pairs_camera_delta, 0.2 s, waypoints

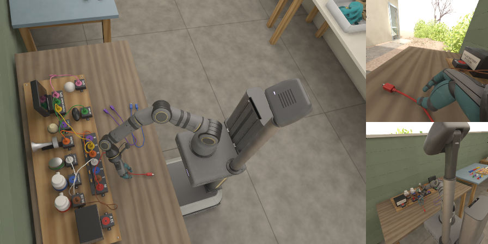R -267 265 1557, 45 40 80, 4 88 -47, 8, tips 13 24 105, 13 54 106, 6 37 60. Base. Camera 1556, 17 -46 -87

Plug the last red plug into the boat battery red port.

position x=+27 y=-8 z=-1 rotation rx=+1.6 ry=+5.5 rz=-7.8 grip=+10 thumb thumb_x=+0 thumb_y=-6 thumb_z=+0 index index_x=-1 index_y=+7 index_z=-1 middle middle_x=+0 middle_y=+0 middle_z=+2 | base forward=+0 left=+0 turn_left=+0.0
